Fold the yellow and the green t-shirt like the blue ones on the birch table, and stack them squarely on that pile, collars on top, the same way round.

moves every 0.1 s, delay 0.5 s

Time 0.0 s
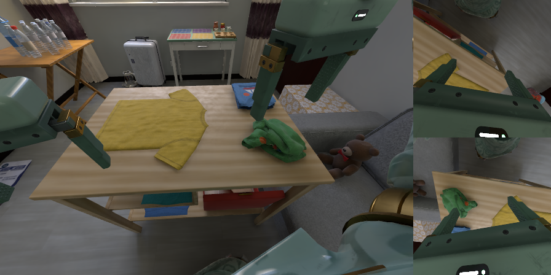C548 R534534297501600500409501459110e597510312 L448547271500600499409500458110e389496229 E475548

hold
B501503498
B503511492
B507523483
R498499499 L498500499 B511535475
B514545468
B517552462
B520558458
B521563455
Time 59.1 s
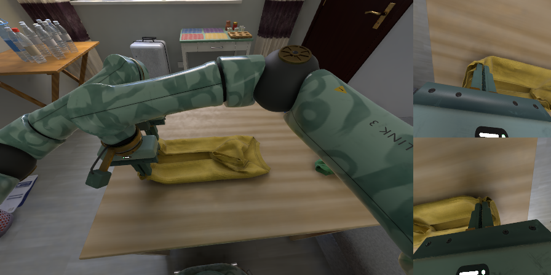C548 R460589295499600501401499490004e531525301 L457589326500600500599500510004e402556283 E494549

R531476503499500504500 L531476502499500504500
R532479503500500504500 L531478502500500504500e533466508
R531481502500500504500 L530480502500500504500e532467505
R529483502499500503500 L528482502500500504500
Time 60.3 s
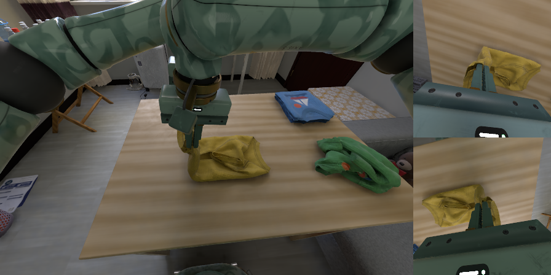C548 R495561299486599499401486490004e574511303 L492561330486599498598514510004e438521294 E494549

hold
hold
R507503500500500502500 L507503500500500502500
R515506501500500504500 L516507501500500505500
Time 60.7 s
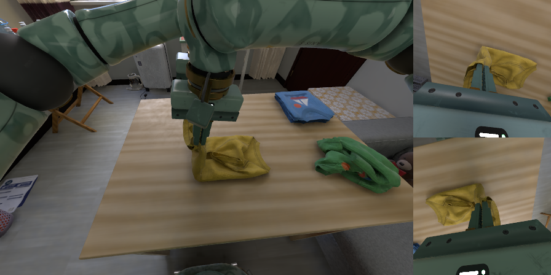C548 R497560299485599498402485490004e577511302 L494560330486599498598514510004e441520294 E494549

R524510502500500506500 L525510502500500507500
R527511503500500507500 L527511502500500507500
R524510502499500506500 L524510501500500506500
R519508502499500504500 L519508501500500504500
R511505500e515512496 L510505500500500502500
R504502500500500501500
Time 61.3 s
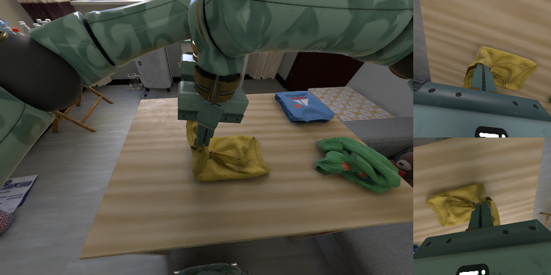C548 R500562299483598498402483490004e581513302 L497562330483598498598517510004e446520294 E494549

L500499500
hold
hold
hold
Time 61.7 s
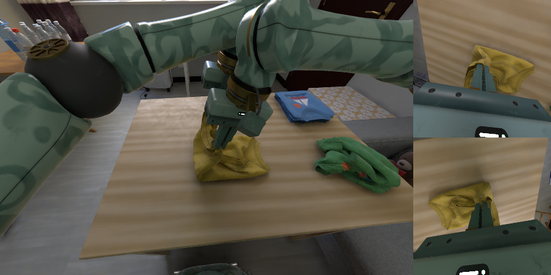C548 R510566301474597497404474491004e596522299 L507566331474597497596526510004e463522292 E494549

hold
hold
hold
R499499499 L499500499
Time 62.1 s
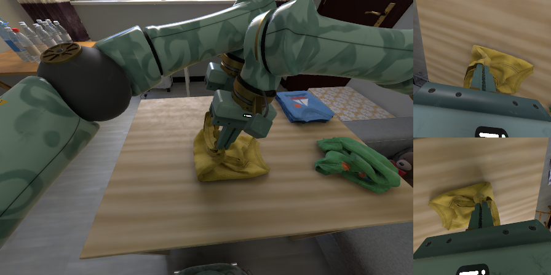C548 R511567301473596497404473490004e596523299 L507567331474596497596526510004e463522292 E494549

R498499499 L498500499 B500499500
R497499499 L497499499 B500497500
R496500499 L497499499 B500496500
R496500499 L496499499 B500495500
R494500499 L493500499 B500494500
R493499498 L492499499 B500493500
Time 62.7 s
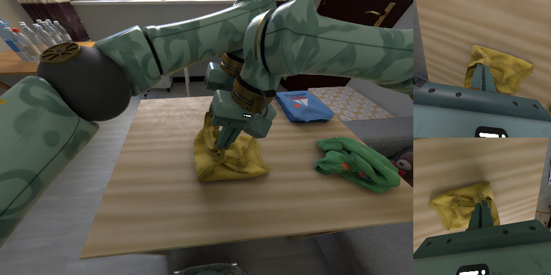C548 R510567301474596497404473490004e596523299 L507567331474596497596526510004e462522292 E494549

R492499498 L492499499 B500492500
R491499499 L491499499 B500491500
R490499499 L490500498 B500490500
R489499498 L489500498 B500489500
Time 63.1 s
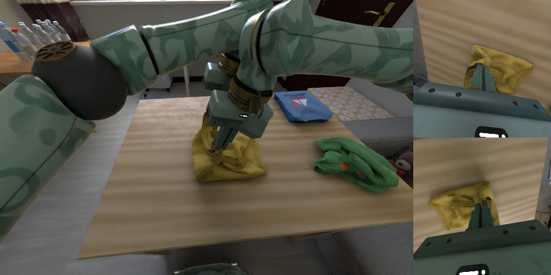C548 R509567301474596497404473490004e595523300 L506567331474596497596526510004e461522292 E494549

R488500498 L488499498 B499488500
R487500498 L487499499 B499487500
R486499498 L487499498 B500487500
R486499498 L486500498 B500486500
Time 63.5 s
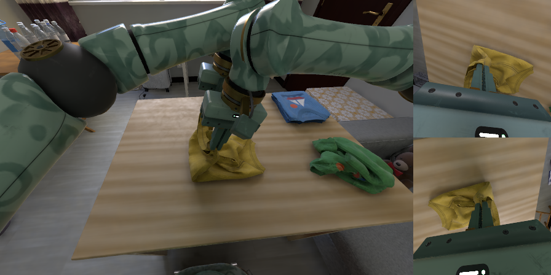C548 R506567300474596497404473490004e591522301 L502567331474596497596526510004e457522293 E494549

R485500498 L485500499 B500485500
R485499498 L485499498 B500484500
R484499498 L484499498 B500484500
R483500498 L483499498 B499484500
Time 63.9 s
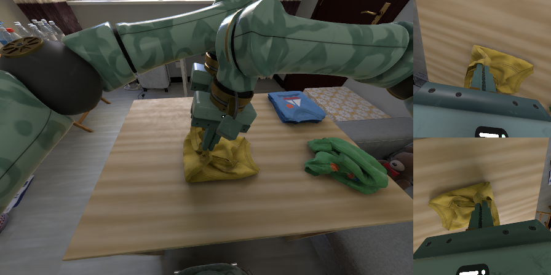C548 R501567300474596497404474490004e587521303 L497567330474597498596526510004e451521294 E494549

R483500497 L483499498 B499483500
R483499497 L483499498 B500483500
R483499498 L483500498 B500483500
R482500499 L482500498 B500482500
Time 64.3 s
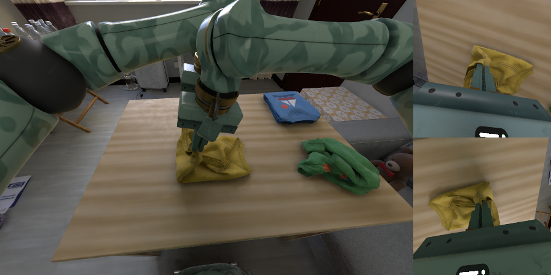C548 R495567299474596497404473490004e580520304 L491567330474597498596526510004e444521295 E494549

R482499498e482504503 L481499498 B500482500
R483499497e482502502 L483498498 B500482500
R482500497e482500501 L482499498 B499482500
R481499497 L481499498 B499482500
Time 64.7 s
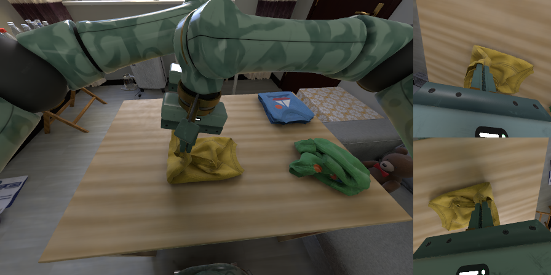C548 R488567299474596497404474490004e573519306 L484567329474597498596526510004e437521294 E494549

R482499497 L482499497 B500482500
R483499498 L483500498 B500483500
R483500499 L483500499 B500483500
R483499498 L483499498 B500483499
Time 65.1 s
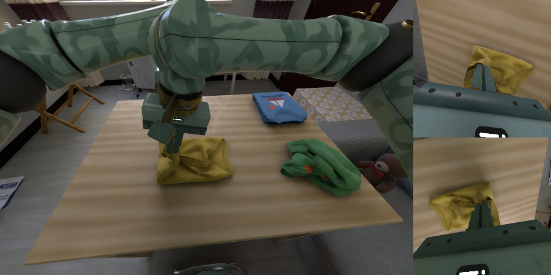C548 R480566298474596497404473490004e566519306 L477566329474597497596526510004e429521293 E494549

R484499497 L484498498 B500483500
R485500498 L485499498 B499484500
R485500498 L484500498 B499485500
R485499497 L485499498 B500486500
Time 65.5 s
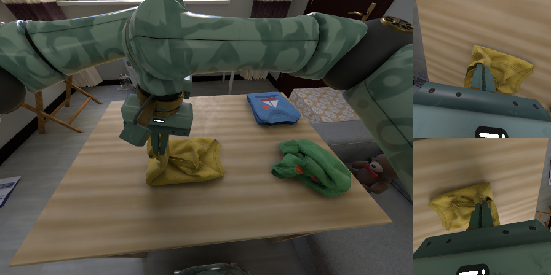C548 R473566297474596497404473490004e558518306 L469566328474597497596526510004e422521292 E494549

R486499498 L486499498e490504497 B500486500
R487499499 L487500499 B500486500
R488499498 L488500498 B500487500
R489499498 L489499498 B500488500
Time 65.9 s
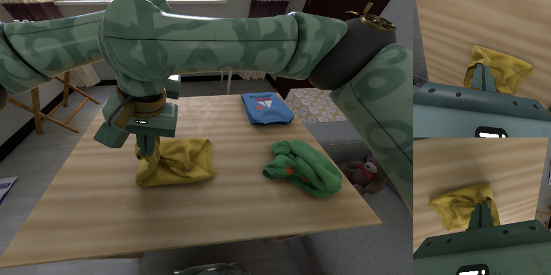C548 R466566297474596497404473490004e551518305 L462566327474597497596526510004e416521290 E494549

R489500499 L489499499 B500490500
R490500498 L490499499 B499491500
R491499498 L491499498 B499491500
R492499498 L492499498 B500492500
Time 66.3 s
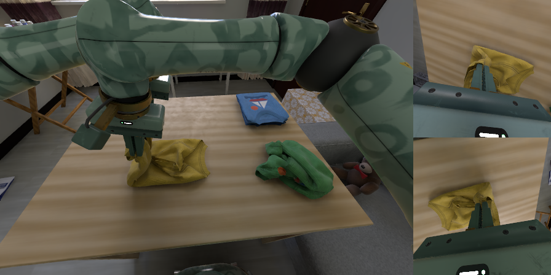C548 R459567296474596497404473490004e545518304 L456567327474597497596526510004e411523288 E494549

R494499499 L494499499 B500493500
R494500499 L494500500 B500494500
R496499499 L495499499 B500495500
R497499499 L497499498 B500497500
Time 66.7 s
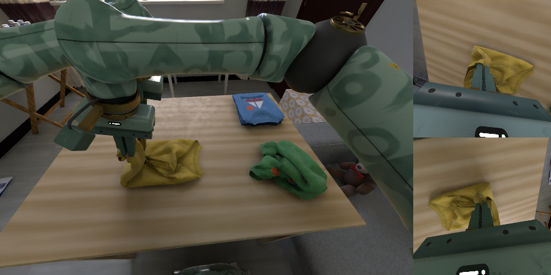C548 R455567296474596497404473490004e541518303 L451567327474597497596526510004e408523287 E494549

B500498500
R498500499 L499500499
hold
hold
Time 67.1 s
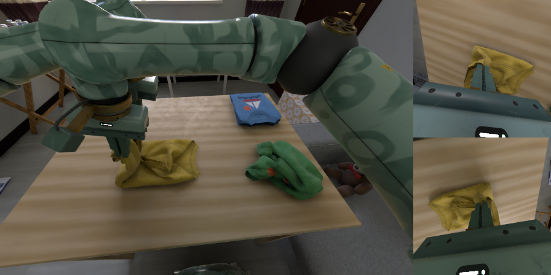C548 R452567296474596497404473490004e538518302 L449567326474596497596526510004e405523286 E494549

hold
R501500499 L501500499
R505502500500500502500 L505502500500500502500
R510505500500500503500 L510505500500500503500
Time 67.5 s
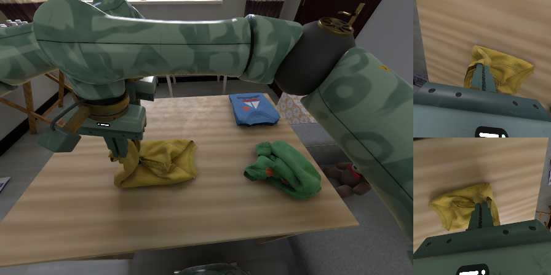C548 R451567296473596497404473490004e537518302 L448567326474596497596526510004e405523285 E494549

R516508501499500505500 L516508501500500505500e518491507
R520510501499500506500 L520510501499500507500e525487508
R523513501499500508500 L524513501499500508500e532488510
R526516501499500509500 L526515501499500509500
R527519502499500510500 L527519502500500510500
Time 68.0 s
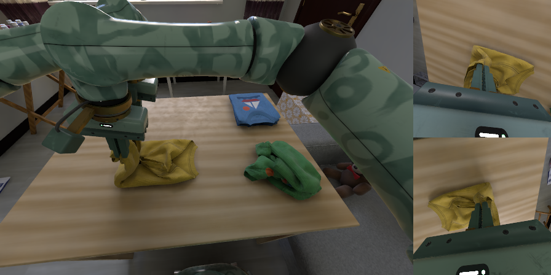C548 R453568296472596498405472490004e539519303 L449568326472596497596528510004e406523286 E494549

R528520503499500510500 L528520502500500510500
R528521502499500510500 L528521501499500510500
R527522502498500511500 L527522501499500511500
R525523502498500511500 L526522501499500511500
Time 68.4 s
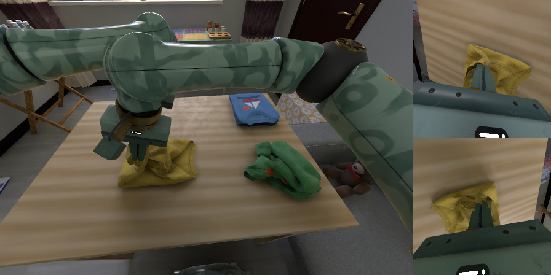C548 R461573296463593496408462491004e550525307 L458573327463593496592537510004e416519290 E494549

R523522502499500511500 L524521501499500511500
R520520501499500510500 L520519501500501510500
R517518501499500508500 L517518501500501508500
R513515501499500506500 L512514501500500506500
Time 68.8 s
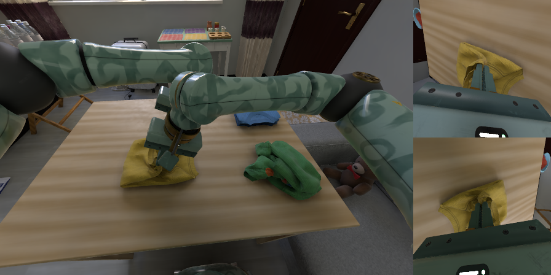C548 R474582297447585495416447491004e574541307 L470583328447585494584553509004e438523295 E494549

R509511501500500505500 L509511500500500504500
R505505500 L505505500500500503500
hold
hold
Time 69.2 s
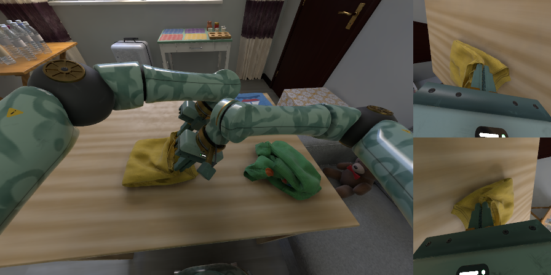C548 R482590298437577493423436492004e586552303 L478590329437577493577564508004e453528295 E494549

hold
hold
R502501500 L503501499
R504502500 L505502500
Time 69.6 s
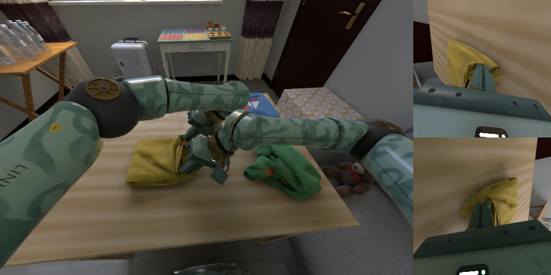C548 R485594298432573493427432492004e593559298 L482594329432573493573568508004e462533293 E494549

R506503500 L506502500
R506502500 L505502500
R504501500
hold
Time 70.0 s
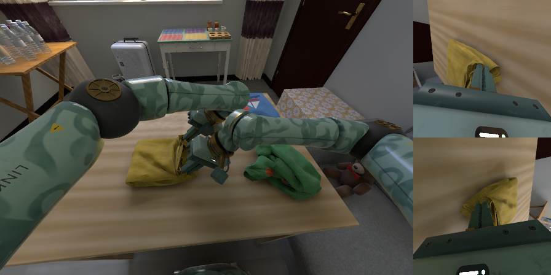C548 R485594298432573493427432492004e594559298 L482594329432573493573568508004e463533293 E494549

L500499500
hold
hold
R500499499500500500516 L500500499500500500517
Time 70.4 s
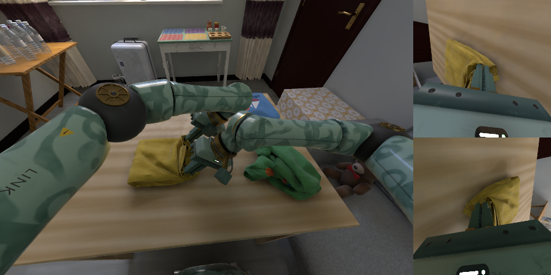C548 R487595299432573493427432492004e596559297 L484596329432573493573568508004e465535293 E494549

hold
hold
hold
hold
hold
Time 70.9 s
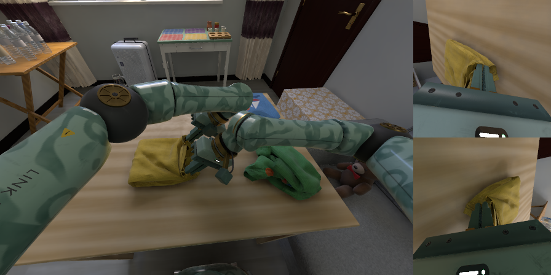C548 R487595299433573493427432492017e596559297 L484596329432573493573568508005e465535293 E494549

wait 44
L501499500
R503500500 L503499500500500499500
R506500500500500498500 L506499500500500497500
R509499500500500497500 L509499500501500496500
R510498500501500496500 L510499500501500496500
R512498501501500495500 L512499500501500495500
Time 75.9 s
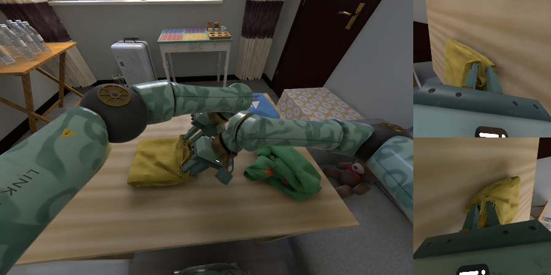C548 R487595298432573493427432493020e596559297 L484596329432573493573568508021e465535292 E494549

R513499501500500494500 L513498501501500494500
R513498501500500494500 L513497501501500494500
R512497500501500492500 L512497501500501493500
R510496500502500489500 L511497500501501489500
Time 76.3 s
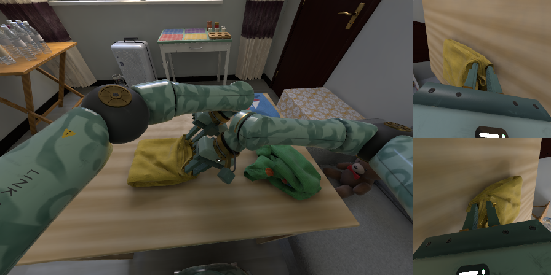C548 R490595299434575493425434493020e597558297 L486595330435575493575566508021e466535292 E494549

R508496500502500485500 L509496500502500485500
R508494500502500482500 L507493501502500483500
R508491500502500482500 L507492501502500482500
R508489500502500482500 L507490501502500482500
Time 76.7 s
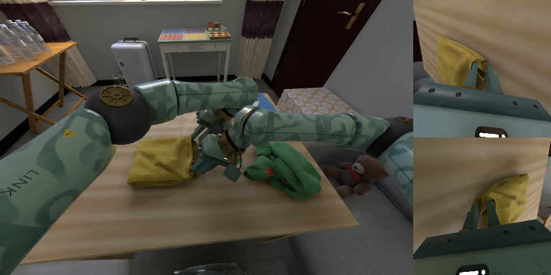C548 R495595299440580494421440492020e599554297 L491595330441580494580560509021e467535292 E494549

R506489500502500482500 L506489501501500483500
R504489500502500483500 L505488500501500484500
R504489500501500485500 L504489500501500485500
R503489499501500487500 L502490500501500487500
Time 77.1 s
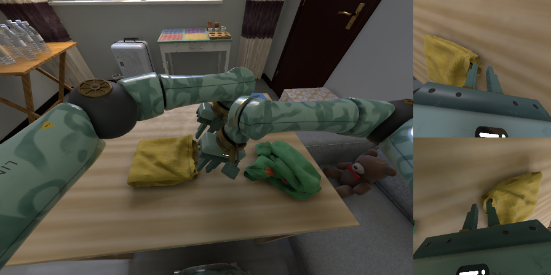C548 R499593300457590496410456491020e594545301 L496593330457590496590543509021e459534294 E494549

R502490499501500489500 L501491500501500489500
R500491499501500491500 L501492500501500491500
R500493500501500493500 L501493500501500493500
L500496500501500496500
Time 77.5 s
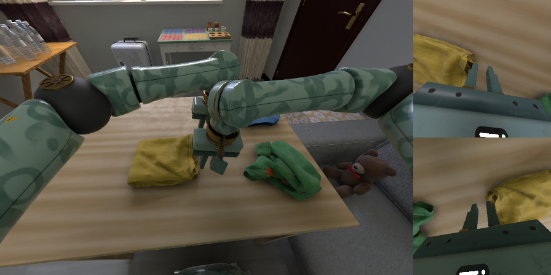C548 R502588300483599499402483490020e581528305 L499588331483599498598517510021e444534296 E494549

L500498499
hold
hold
R494499498500500500535 L494500499500500500535
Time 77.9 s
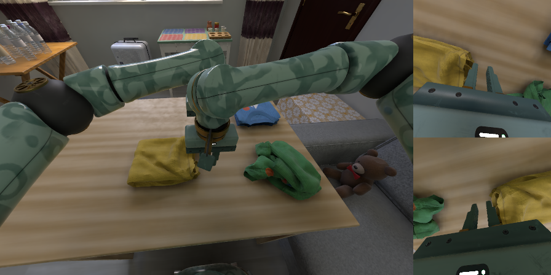C548 R502585300497600500401497490020e575521306 L499585331497600500599503511021e438535296 E494549

R487499498e486502502 L487500498
R480499498e480503503 L480500497
R476500497 L476499496
R471500496 L471499496
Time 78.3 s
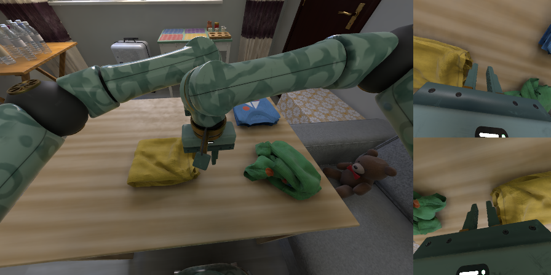C548 R502584300500600501400500490020e573520306 L499584331500600501599499511021e436535296 E494549

R467499496 L467499496
R464499495 L464500495
R462500496 L462500495
R460500495 L460499495
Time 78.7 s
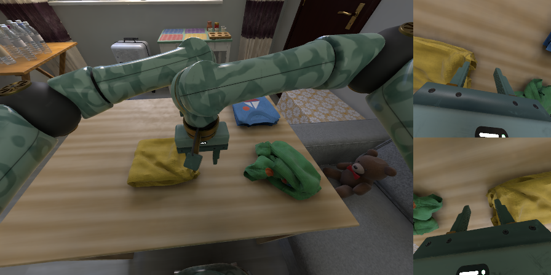C548 R497584300500600500400500490055e566520307 L493584330501600501599499511056e429536295 E494549

R460500495 L460499495
R460501495e463509492 L461501495
R462504495e464512491 L462504495
R465508495e465510489 L464508496
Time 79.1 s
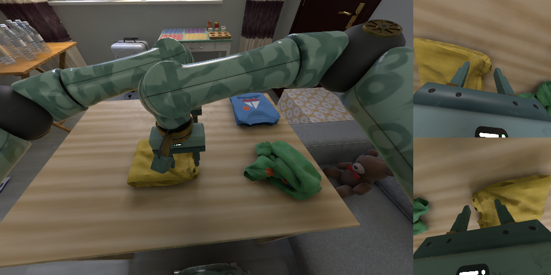C548 R485584298500600500400500490055e555519306 L481584329501600501599499511056e419536293 E494549

R467511496 L467511496
R471512496 L471511496
R476511497 L475511496
R481509498 L481508497e488510490
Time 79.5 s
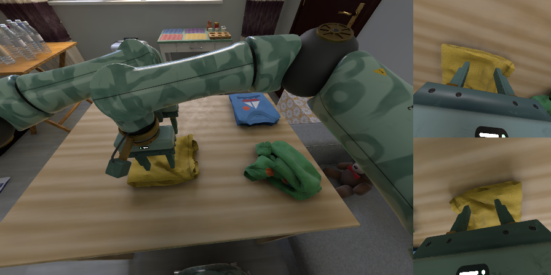C548 R466585297500600500400500490055e535522302 L463585327501600501599499511056e402538285 E494549

R486506498 L486507498
R492503499 L492504499
hold
hold
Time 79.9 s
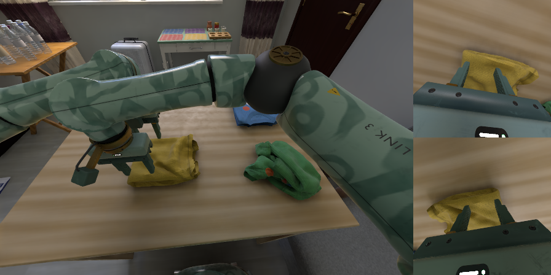C548 R453589295500600500400500490055e523527297 L450589325501600501599499511056e393542279 E494549

hold
R500503499 L500502500
R500506499 L500506500
R501510499 L500510500
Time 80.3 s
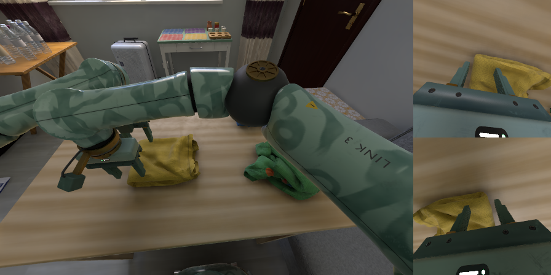C548 R448591295500600501400500490055e519528295 L444592325501600501599499511056e391544277 E494549

R501512499 L500512500
R501513499 L501513500
R500513499 L501513499
R501511499 L500511499
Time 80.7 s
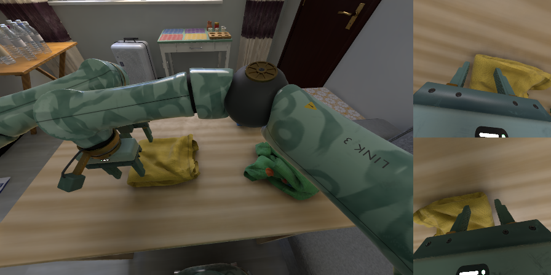C548 R448592295500600501400500490055e519529295 L444593325501600501599499511056e391545277 E494549

R501508499 L500508500
R501504499 L500504500
R500502499
hold
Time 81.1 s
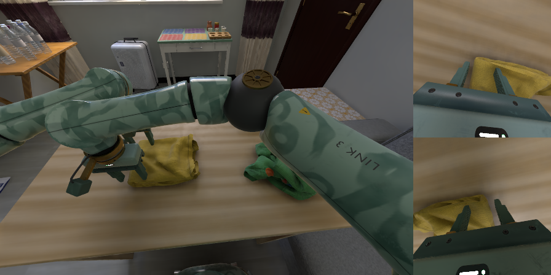C548 R448597294500600501400500490055e519532295 L444597325501600501599499511056e391547276 E494549

L500502500
hold
R500501500
hold
